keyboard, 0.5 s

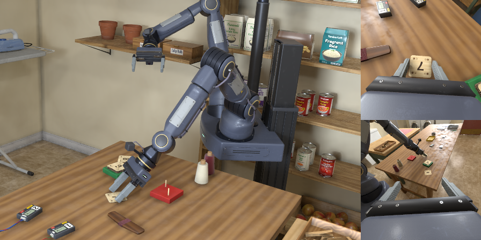R -110 451 1906, 1 46 -89, -100 5 2, 110. L -157 723 1300, -64 72 -27, -40 0 92, 60. Camera 738, 2 33 94, 100 -7 0

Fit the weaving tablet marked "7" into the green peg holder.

R> s1 L> a1 r15 w5 q2 x3
